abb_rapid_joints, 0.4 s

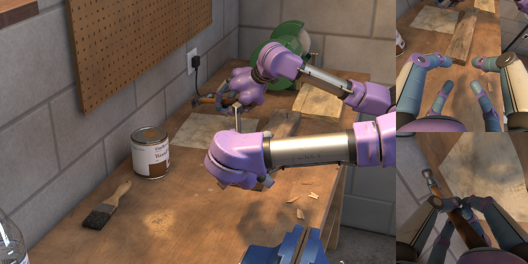R joints 31 22 83 26 -95 -60, 760 -546 99, 52 -42 -74, 23 91 -36, 6, tips 0 -14 180, 12 -1 179, 0 11 179, -17 6 181. L joints 80 -10 0 91 -107 77, 733 -95 163, -21 -83 -52, -69 -26 68, 60, tips 0 40 178, 40 0 179, 0 -40 179, -40 0 179. Camera 848 1001 802, 0 -89 -45, -100 1 -2
T_ROB_R: MoveAbsJ [31.4,22.4,82.8,25.9,-95.2,-60.4], vmax, fine, tool0;
T_ROB_R: g_MoveTo 6.0;
T_ROB_R: Set_thumb [0.0,-14.3,179.8];
T_ROB_R: Set_index [11.9,-0.7,178.8];
T_ROB_R: Set_middle [-0.1,11.4,179.2];
T_ROB_R: Set_ring [-16.6,6.4,180.6];
T_ROB_L: MoveAbsJ [79.6,-9.7,0.4,90.8,-107.4,76.6], vmax, fine, tool0;
T_ROB_L: g_MoveTo 60.2;
T_ROB_L: Set_thumb [0.0,39.9,178.4];
T_ROB_L: Set_index [40.0,0.0,178.6];
T_ROB_L: Set_middle [0.4,-39.9,178.6];
T_ROB_L: Set_ring [-40.1,0.0,179.0];

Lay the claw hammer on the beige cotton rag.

T_ROB_R: MoveAbsJ [35.6,20.8,70.9,21.2,-88.4,-60.9], vmax, fine, tool0;
T_ROB_R: g_MoveTo 0.0;
T_ROB_R: Set_thumb [0.0,-9.2,177.8];
T_ROB_R: Set_index [8.3,0.3,176.9];
T_ROB_R: Set_middle [-0.1,7.9,177.8];
T_ROB_R: Set_ring [-10.0,-0.5,178.0];
T_ROB_L: MoveAbsJ [79.3,-9.7,1.1,91.0,-108.9,77.9], vmax, fine, tool0;
T_ROB_L: g_MoveTo 60.0;
T_ROB_L: Set_thumb [0.0,40.2,178.4];
T_ROB_L: Set_index [40.1,0.4,178.6];
T_ROB_L: Set_middle [0.4,-39.8,178.6];
T_ROB_L: Set_ring [-40.4,-0.7,179.2];
